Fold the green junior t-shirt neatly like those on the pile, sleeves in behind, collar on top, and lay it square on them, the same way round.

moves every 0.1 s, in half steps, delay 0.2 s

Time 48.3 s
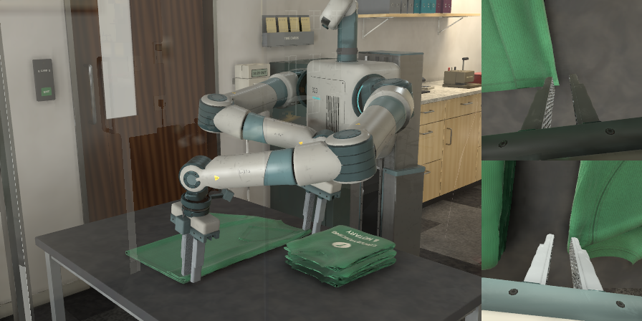C513 R549646636491599509434487574026e480562664 L469647563492599509566512426026e557566541

R498478499492500493504 L504476501492500493504
R495464503495500494500 L501462502493500496500
R492452506495500494507 L501450504495500496505e486470504
R488442507 L500440506495500496500e486464504
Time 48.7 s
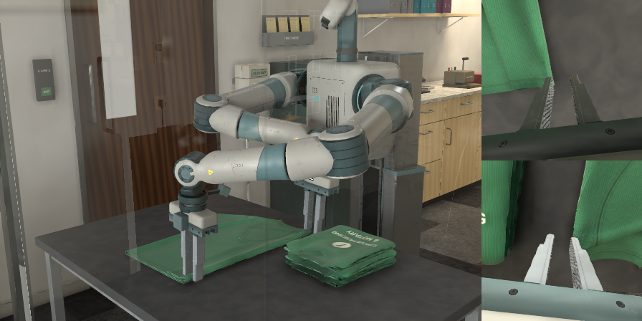C513 R549644635495600504433494574030e477561667 L469644562496600504567505426030e554563542

R484438510495500496504 L499438510495500496504
R484440512 L497438510497500497500
R484446512495500496505 L497444510497500495504
R483454514 L497452510
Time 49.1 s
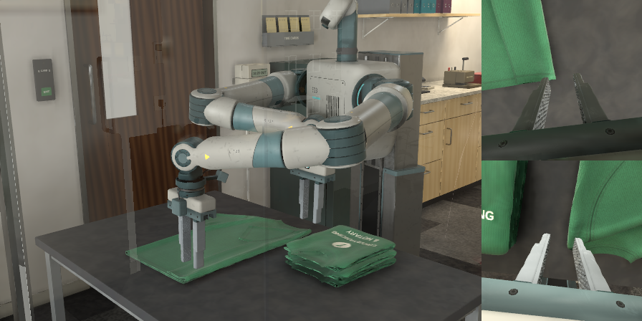C513 R547635636498600502433497574038e472555671 L469635563498600501567502426039e552557542

R481462515499500498505 L496460513499500498505
R479466521 L493464517
R476468524500500500505 L490466520500500500506
R472468529 L484468525
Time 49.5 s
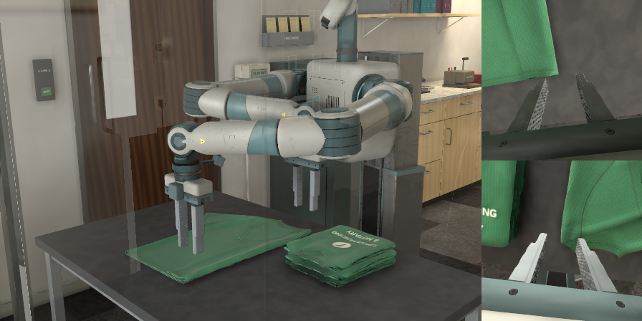C513 R544627638500600500433500574048e468551675 L468627565500600500567500426048e550554543

R467468532500500500506 L481468528500500500506
R464470537 L478468533
R459470540502500501507 L475468536498500499506
R457470546 L471470541
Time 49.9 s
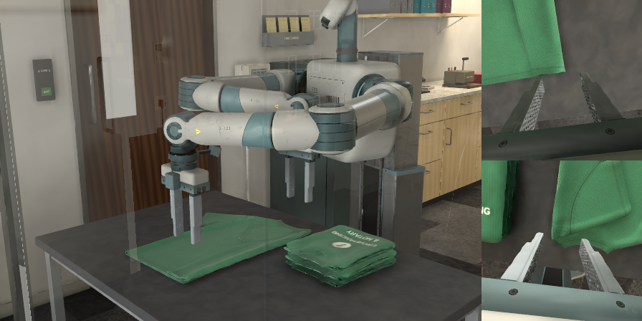C513 R539622643500600500433500574059e464547682 L465622568500600500567500426060e547551545

R454470549499500502507 L468472543500500500507
R451472552 L465472548
R448474555500500500507 L464474552499500502508e456480535
R445476559 L461474555
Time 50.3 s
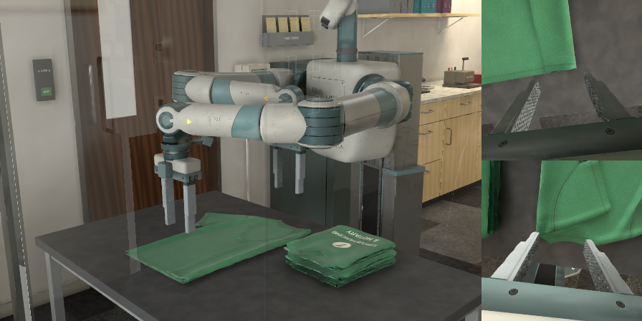C513 R531617650499600500433500574073e457543692 L460617575500600500567500426073e540550550

R442478562502500501508 L458476558500500500508
R441478566 L455476560500500500500
R438480569500500500509 L452480563500500500508
R435482572 L451482567
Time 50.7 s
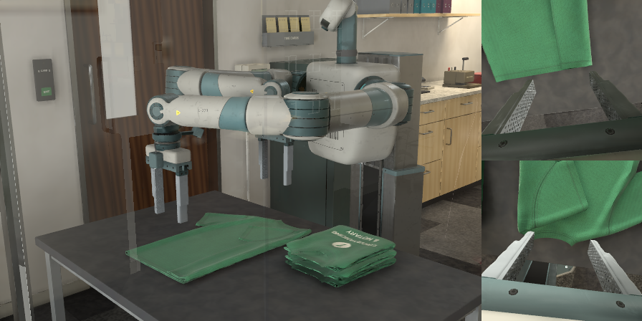C513 R521613660500600500433500574088e451541708 L453613584500600500567500426089e532546557

R432484576500500500509 L448484570500500500509
R429486577 L445486573
R426488580502500501509 L445490573499500502510e438494573
R425492582 L442492577e438492582
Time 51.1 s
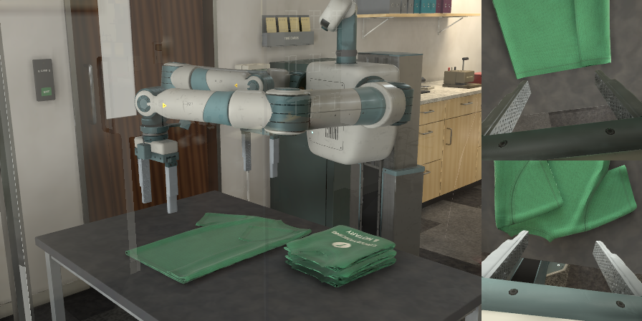C513 R510610672500600499433500574106e446540730 L444610595500600500567500426106e522545567

R428494581 L445494573
R449498558 L461496553
R474496530 L481496528
hold
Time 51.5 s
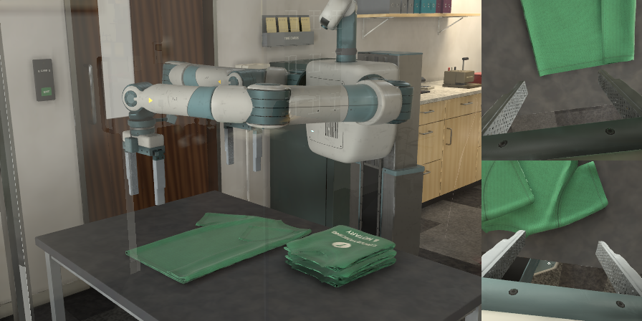C513 R497609686500600500433500574115e445541754 L434610608500600500567500426116e513544579

hold
hold
hold
hold
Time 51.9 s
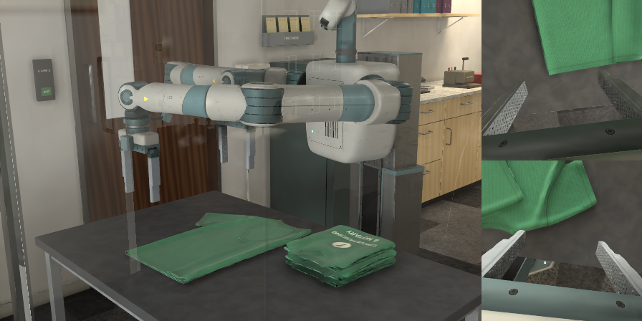C513 R495609688500600500433500574115e445541755 L432609609500600500567500426116e513544580

hold
hold
R503498497
hold
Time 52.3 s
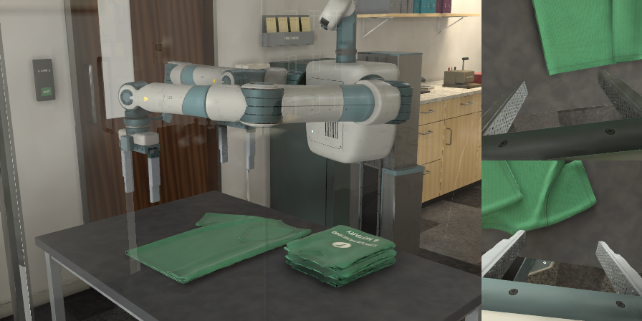C513 R495609688500600500433500574115e445541755 L432609610500600500567500426116e513544580

hold
hold
R484518491500490500484 L498516501500500500482
R465536483500482500469 L491536502500500500465
R450550479500474500500 L486550504
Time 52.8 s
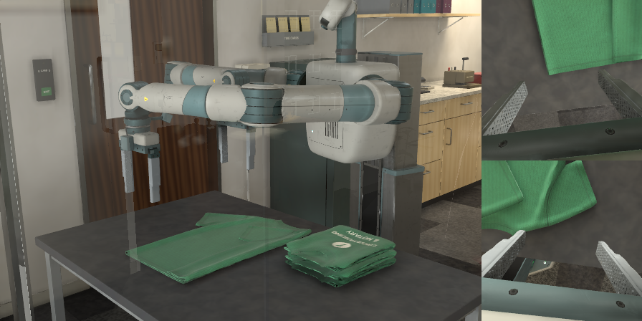C513 R495609687500600500433500574115e445542755 L432609610500600500567500426111e513545580

R446554478499472502487 L484552504500500500486
R450552479499472502500 L486550504
R454550480499472502489e500532506 L489548503500500500487e491522516
R458548481499472502500e499518504 L491546503e486528525
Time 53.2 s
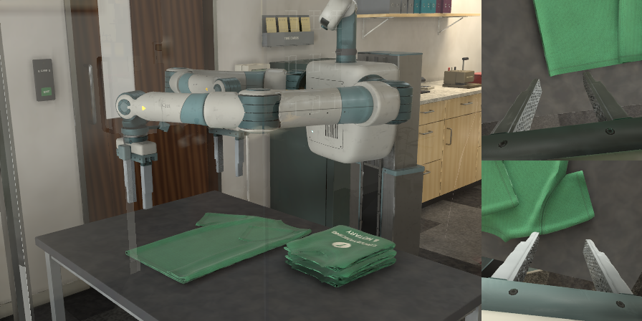C513 R486617684500600500423500563071e445550757 L429618610500600500567500426067e511550584

R460546482499472502491e501528502 L491546502500500500491
R465546483500472500500e501536504 L491548503
R469544485500472500495e500534500 L491544502500500500494
R475544486499472502500 L493542504
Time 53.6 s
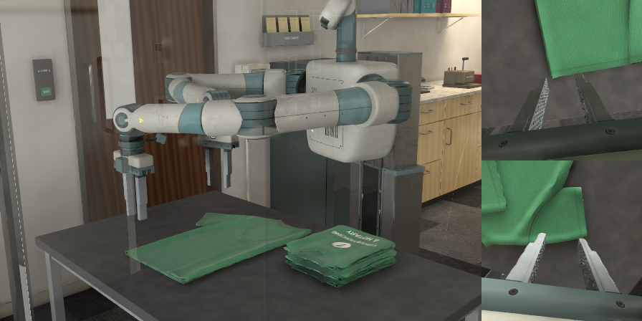C513 R479626681500600500413500549051e445554758 L427626611500600500567500426044e509554587

R478542489499472502500 L496542501
R482538490498472501500 L496536499
R488538492500474500500 L500536500
R495538496500482500500 L501536502
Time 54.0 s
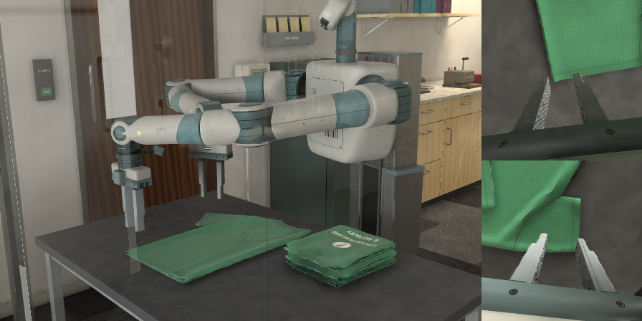C513 R474634679500600500406500534046e445559757 L425634611501600500567500426038e508559590

R497536497500490500497 L500534500499500502497
R499534498499496502497 L501534498
R501532498 L502534499
R501530498 L504532501
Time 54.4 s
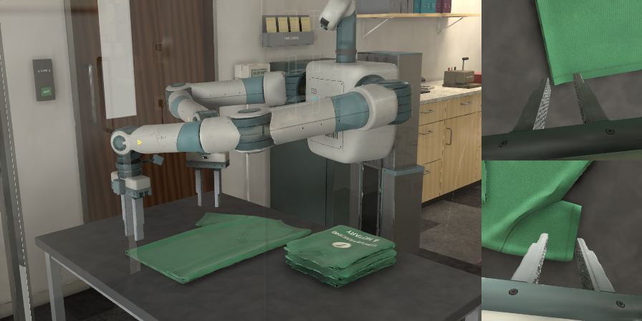C513 R472641678500600500403500524043e446563757 L425640611500600500567500426035e507563591

R501530498 L502530501
R501530498 L502528499
R501526498 L502526499
R501516498 L504516499
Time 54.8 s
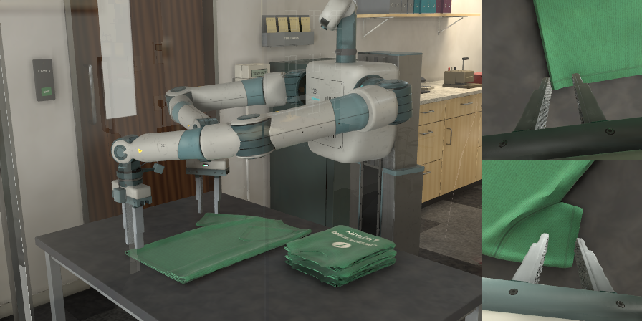C513 R472646678500600500403500524043e446566757 L425646612500600500567500426035e507567592

hold
hold
R504498501
hold
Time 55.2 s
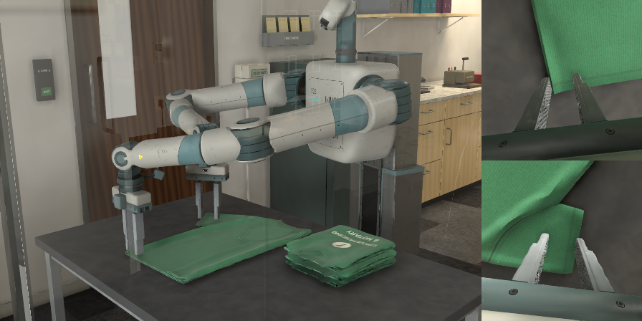C513 R472649677499600500403499524043e446568757 L425649611500600500567500426035e507568592

hold
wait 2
L503498497
hold
hold
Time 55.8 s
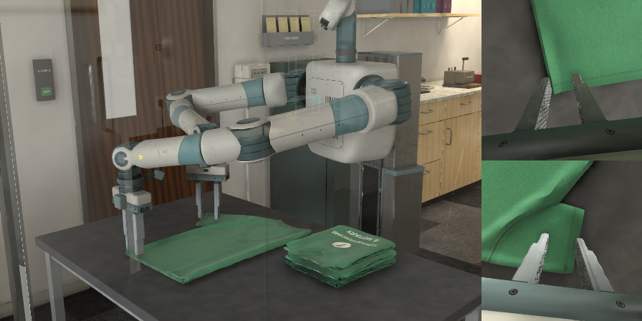C513 R472649678499600500403499524043e446568757 L425649611500600500567500426035e507568592

L504498499
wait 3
R502500499
R502502499 L504502499
R502504499 L504504499
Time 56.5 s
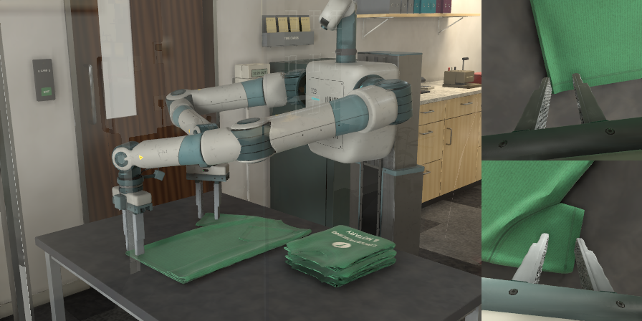C513 R472649678499600500403499524043e446568757 L425649611500600500567500426035e507568592

R502504501 L502506499
R502504501 L502506501
R502504501 L502506501
R501504498 L504506501
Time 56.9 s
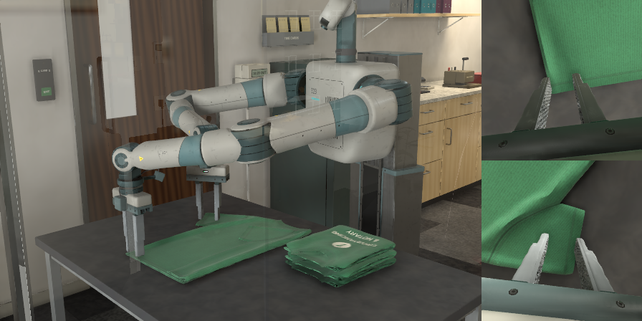C513 R472650678499600500403499524043e446569757 L425650611500600500567500426035e507569592

R501504498 L504506499
R502506499 L504508499
R502506501
R502506501 L504506501
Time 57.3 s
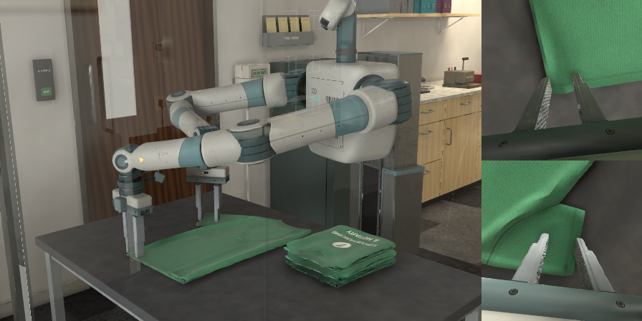C513 R472651678499600500403499524043e446569757 L425651611500600500567500426035e507569593

hold
R502504499501500498494 L504504499502500499495
R504504499
R504504499500500500495 L505506497500500500490
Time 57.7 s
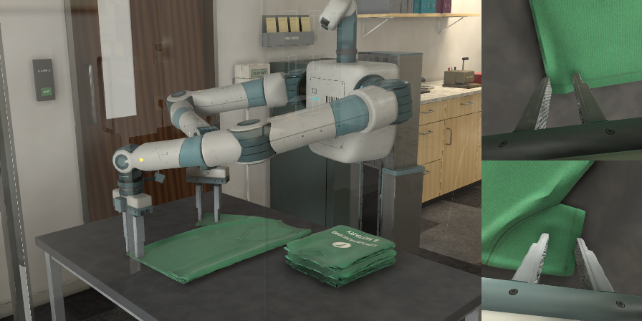C513 R472651678500600500403500524037e446569757 L425651611500600500567500426035e507569593

R506504500 L507506498500500500490
R506504500500500500495 L507506496
R509502498 L507504498502500501497
R509502498500500500495 L507504496502500501492
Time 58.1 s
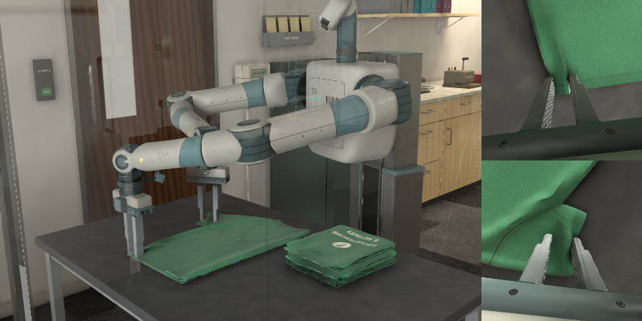C513 R472651677500600500403500524028e446570757 L425651611500600500567500426025e507569593

R509504498
R506504500500500500495 L506504495500498500497
R508504500
R508504500500500500494 L507506496500500500496
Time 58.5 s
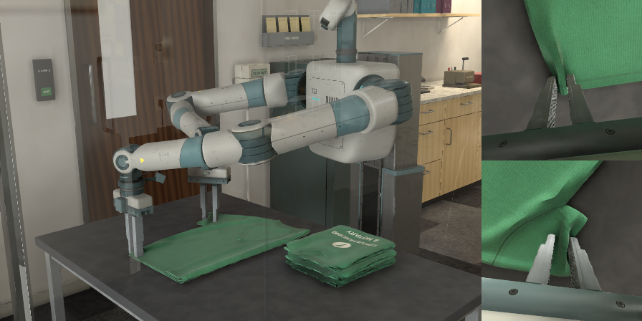C513 R473651677499600499403500524018e446570756 L426651610500600500567500426015e508569591

L507504496
R509504498502500501496 L507504496500500500497
hold
R509502498501500498497 L506506495500500500497
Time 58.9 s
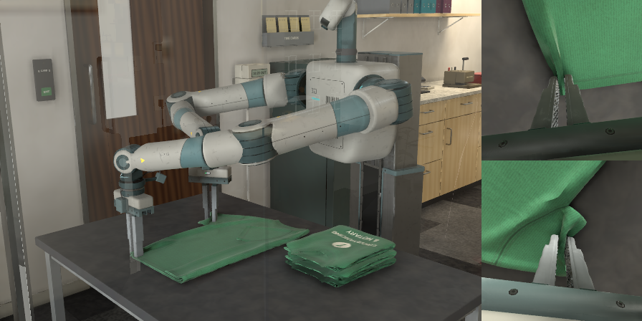C513 R474651677499600499403499524009e446570756 L426651610500600500567500426007e508569591

hold
R508504500 L507504496
R509504498 L507504496
L508506494
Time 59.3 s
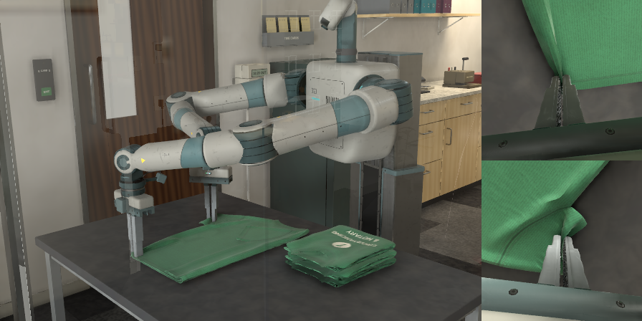C513 R474651677500600500403500524005e446570755 L426651610500600500567500426004e509569590

L506506495501500498490
R506504500
L505504497
L505504497500500500500
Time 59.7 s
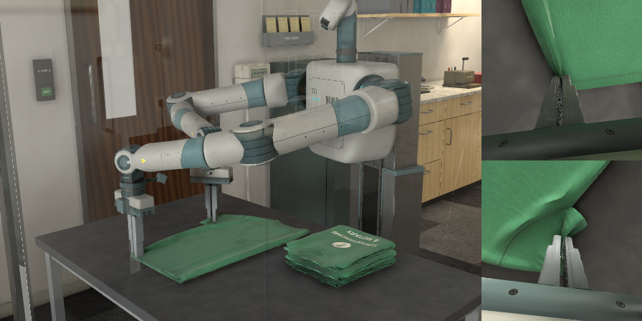C513 R475651677500600500403500524005e446570755 L427651609500600500567500426004e509569590

hold
hold
hold
R504496499502504501500 L504502499
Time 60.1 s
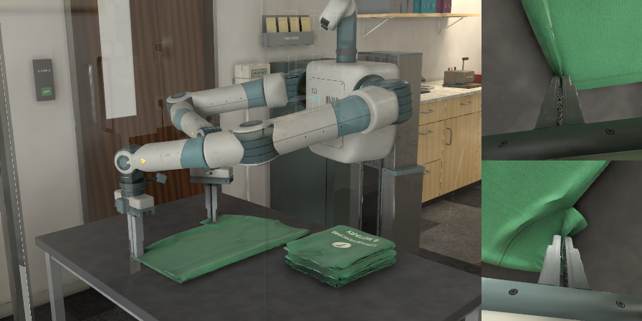C513 R475651677500600500403500524005e446570755 L427651609500600500567500426004e509569589

R506488500502508501500 L504498499
R507480498502510501500 L505496497
R507472498500510500500 L505492497
R507468496500512500500 L505488497501500502500
R507466496502512501500 L505486497
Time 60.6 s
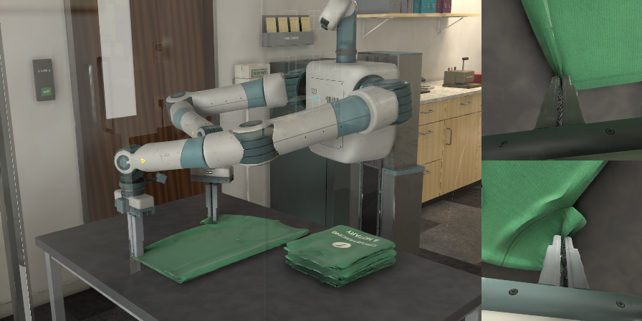C513 R475649677500600500404499528005e446569754 L427651609500600500567500426004e509569589

R510466495502514501500 L506484495
R511464491503514503500 L506484495503500503500
R514464489503516503500 L506484495
R517462486503516503500 L506484493503500503500
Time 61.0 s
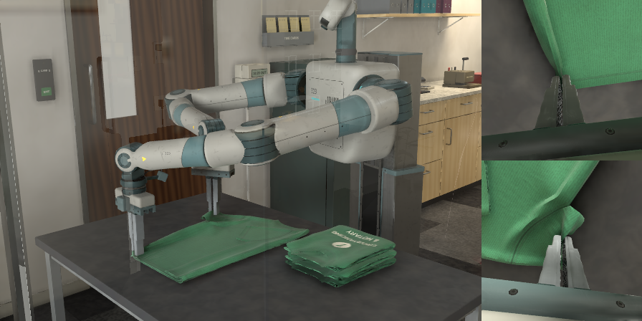C513 R476644676499600501406499535005e445566752 L427649608499600501567501426004e510568587

R520464483503516503500 L508484494503500503500
R522464482505516504500 L509484492505500504500
R523464478505518506500 L509484492505500504500
R524464476505518506500 L509486490505500504500
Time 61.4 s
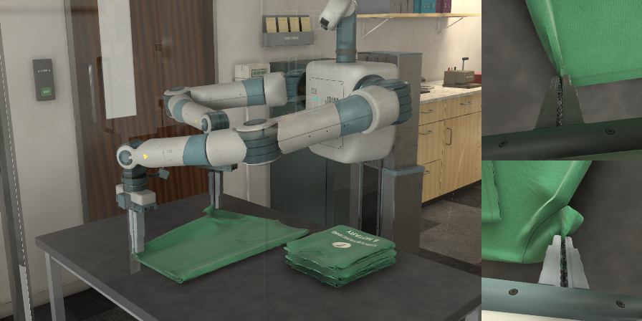C513 R479638674498600503410497544005e445563746 L428646607497600503567504426004e512567583

R529466473505518506500 L512486489507500506500
R531468472507518506500 L514486489507500506500
R534472469506520508500 L514486488507500506500
R536474465506520508500 L514488488508500507500
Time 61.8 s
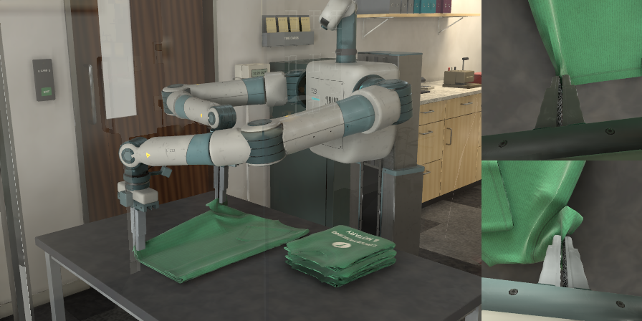C513 R483632669495600506415492553005e445560736 L429644606495600506567508426004e515567578

R538478465506520508500 L514490488508500507500
R538480463505520510500 L514492488508500507500
R539484461505520510500e516482417 L515492486508500507500e523500471
R539488461505520510500 L515494486508500507500
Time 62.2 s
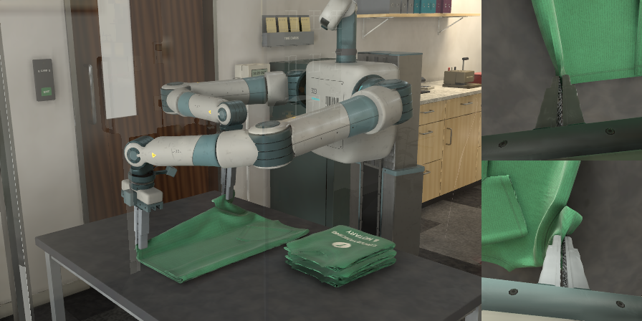C513 R489628663491599511423486562005e446557723 L431643603491599510567514427004e520567572

R541494460505520510500 L515496486508500509500
R541498460505520510500e525478416 L517498486508500509500
R539502461503520511500e531464417 L516500488508500509500
R537504461503520511500e532470422 L517500486508500507500
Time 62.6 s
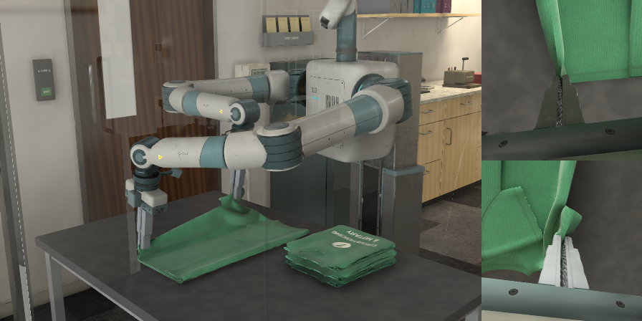C513 R495626657487598516432479570005e450554708 L433642601487598515566520428004e525568566

R536510463503520511500e532486428 L514500488508500507500
R536514465503518509500 L512502489508500507500
R533518468503518509500 L513506491507500506500
R530518469502518509500 L511504491507500506500
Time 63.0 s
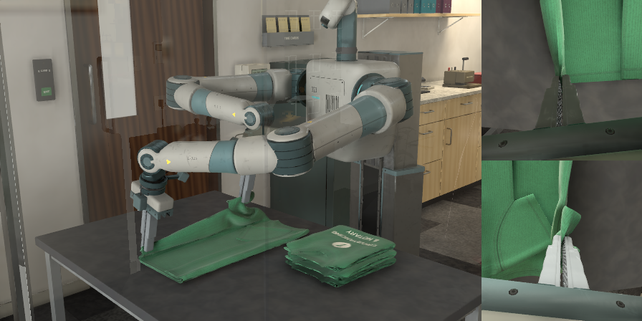C513 R501628650482596520442473577005e456550694 L436642598482596520565526429004e530569561

R529522473502518509500 L512504493507502506500
R526524474501518511500 L511506491507500506500
R524526476499518510500 L510508495505500506500
R521528479500516508500 L510508495505500504500
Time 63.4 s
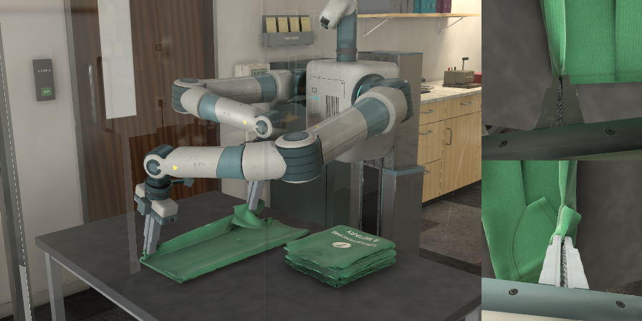C513 R506631644479595524453469582004e462552685 L438644596479595523564531430004e534572557

R518530482500516508500 L507508496503500503500
R517530486500516508500 L505508497503500503500
R514528488498514508500 L505508497503500503500
R513528491498514506500 L507508498
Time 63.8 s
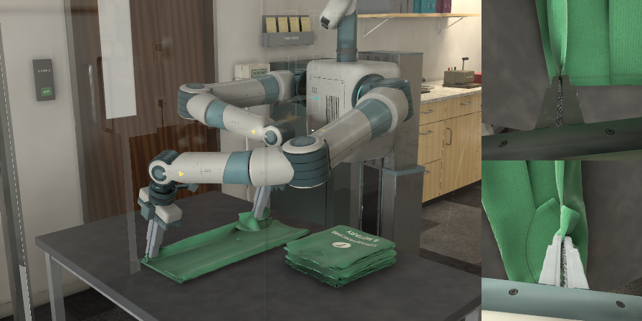C513 R510636640477594527463466586004e466556678 L439645595477594526563535431004e537574555

R511528493496512505500 L506508500501500502500
R508526494496512505500 L504508501501500502500
R505524497496512505500 L504508501
R504524499499512504500 L501506502
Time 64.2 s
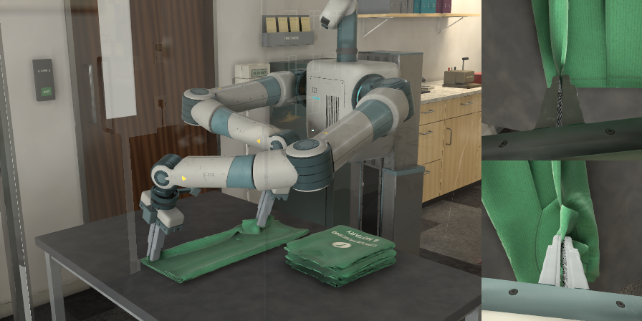C513 R512641638475593528471466590004e469560676 L440647594476593527562537431004e538575554

R504522501497510503500 L501506502
R502520501497508503500 L501504502
L501504502
hold
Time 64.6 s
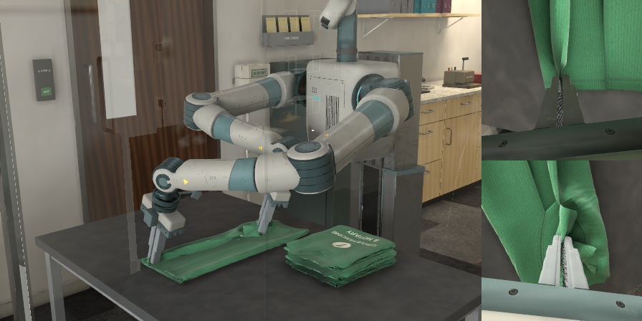C513 R512646638475593528478466592004e470563675 L440649594475593528562537431004e539576554

R501500502500502500500
hold
hold
hold
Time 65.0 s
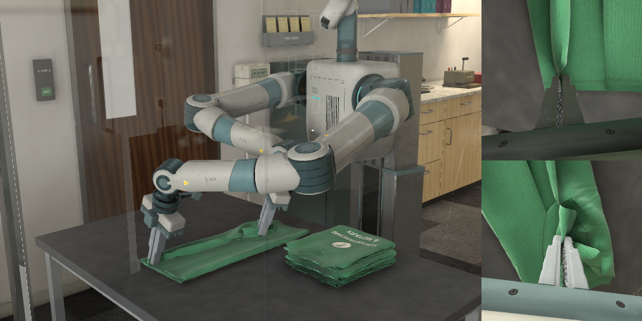C513 R513647637475593528480467592004e470563675 L440649594475593528562537431004e539576554

hold
hold
R499498504
hold
hold
L501498502
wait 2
